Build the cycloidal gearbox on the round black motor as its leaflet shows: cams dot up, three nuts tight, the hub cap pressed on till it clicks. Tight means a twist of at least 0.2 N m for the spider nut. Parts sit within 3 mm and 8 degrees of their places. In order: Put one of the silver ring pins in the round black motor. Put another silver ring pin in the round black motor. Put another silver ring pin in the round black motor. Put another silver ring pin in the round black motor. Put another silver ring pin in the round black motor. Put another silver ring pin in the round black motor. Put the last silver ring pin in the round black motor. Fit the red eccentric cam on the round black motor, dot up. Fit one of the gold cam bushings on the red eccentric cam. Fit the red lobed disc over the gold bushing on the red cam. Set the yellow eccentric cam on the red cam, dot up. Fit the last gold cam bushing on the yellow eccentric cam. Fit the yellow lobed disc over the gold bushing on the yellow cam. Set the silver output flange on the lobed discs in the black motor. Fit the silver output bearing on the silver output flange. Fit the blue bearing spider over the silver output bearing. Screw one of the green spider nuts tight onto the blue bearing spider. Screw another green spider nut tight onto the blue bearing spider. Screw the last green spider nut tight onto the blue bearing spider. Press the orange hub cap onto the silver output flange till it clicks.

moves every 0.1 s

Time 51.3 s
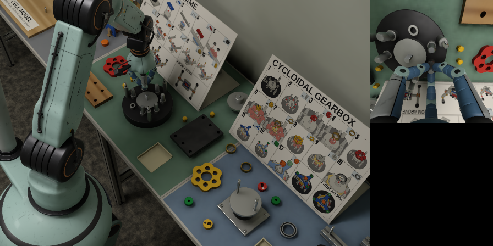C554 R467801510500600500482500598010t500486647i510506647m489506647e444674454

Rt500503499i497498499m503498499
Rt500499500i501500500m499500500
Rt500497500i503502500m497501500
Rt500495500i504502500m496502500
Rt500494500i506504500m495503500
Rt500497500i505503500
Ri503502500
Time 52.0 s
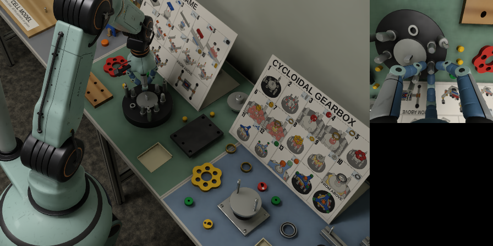C554 R467801510500600500482500598023t500480647i517510646m483509647e444675455

R500499500
R500492500
R498483501
R488473503
R476469507
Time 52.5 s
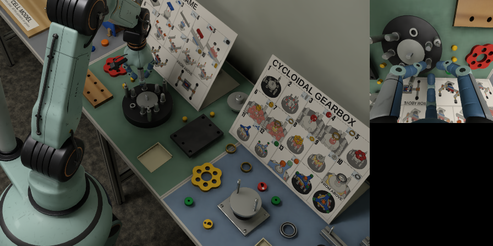C554 R463792511500600500482500598024t500480647i517510647m483510647e442672451

R462478512
R451492515
R446503517
R445510517
R444513517
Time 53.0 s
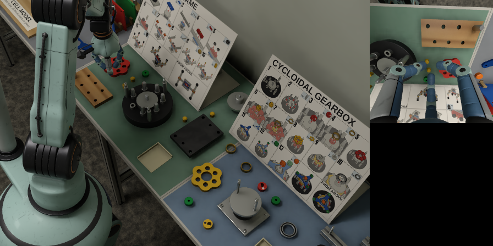C554 R439790519501600500482500598024t500480647i517510647m483510647e433670453

R446513516
R447512516
R449513515
R455513513
R465512510
